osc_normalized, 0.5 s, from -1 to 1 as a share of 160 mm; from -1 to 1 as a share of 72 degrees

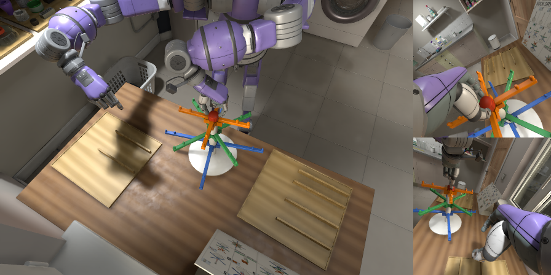R 479 -384 317, -11 24 -97, 68 73 10, 29, tips 15 16 125, 15 77 125, 6 43 74, -10 40 66. L 468 -62 298, 0 0 -100, -9 -100 0, 17, tips 15 -24 124, 15 -69 126, 6 -44 74, -10 -40 66. Base. Camera 930 -16 918, -51 -8 -86, -14 99 -1

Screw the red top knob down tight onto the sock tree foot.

[0.000, 0.000, 0.000, 0.000, 0.000, 0.000, 0.40, 0.000, 0.000, 0.000, 0.000, 0.000, 0.000, 0.000, 0.000, 0.000, 0.000, 0.000, 0.000, 0.000, -0.002, 0.001, 0.002, 0.001, -0.638, 1.00, -0.001, -0.052, -0.011, 0.010, 0.060, -0.017, 0.001, 0.001, -0.020, 0.000, 0.000, -0.019, 0.000, 0.000, 0.000]
